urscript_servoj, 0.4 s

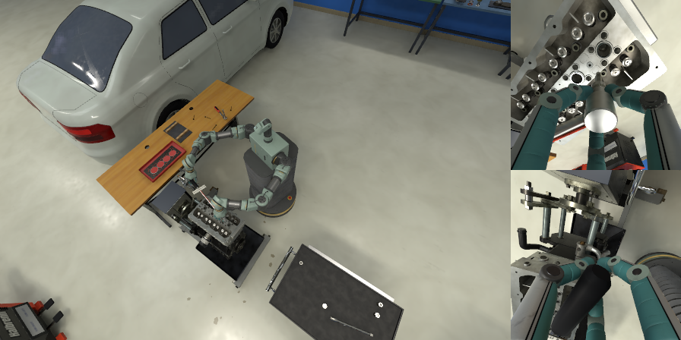R joints 96 31 -84 72 117 -106 -108, 659 -217 1004, 26 4 -96, -96 -3 -26, 5, tips 0 -11 147, 9 5 147, -9 6 147. L joints 100 26 -87 69 125 -116 -8, 643 194 1020, 18 5 -98, -2 100 5, 15, tips 0 21 146, 12 -5 146, -12 -6 145. Torso joints 320. Base. Camera 638 787 2515, -25 -43 -87, -78 62 -9
servoj([1.6765, 0.5462, -1.4586, 1.2503, 2.0435, -1.8505, -1.8934]) # right
rq_move(246) # right
set_thumb([0.000, -0.011, 0.147]) # right
set_index([0.009, 0.005, 0.147]) # right
set_middle([-0.009, 0.006, 0.147]) # right
servoj([1.7420, 0.4505, -1.5165, 1.1959, 2.1812, -2.0214, -0.1425]) # left
rq_move(228) # left
set_thumb([0.000, 0.021, 0.146]) # left
set_index([0.012, -0.005, 0.146]) # left
set_middle([-0.012, -0.006, 0.145]) # left
set_torso([0.320])
set_base([0.000, 0.000, 0.0000])

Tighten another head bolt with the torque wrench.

servoj([1.6796, 0.5489, -1.4585, 1.2553, 2.0478, -1.8524, -1.8871]) # right
rq_move(251) # right
set_thumb([0.000, -0.008, 0.145]) # right
set_index([0.009, 0.005, 0.146]) # right
set_middle([-0.009, 0.002, 0.146]) # right
servoj([1.7459, 0.4505, -1.5194, 1.2012, 2.1848, -2.0261, -0.1366]) # left
rq_move(209) # left
set_thumb([0.001, -0.014, 0.123]) # left
set_index([-0.019, 0.022, 0.113]) # left
set_middle([0.015, 0.013, 0.123]) # left
set_base([0.015, 0.005, 0.0001])
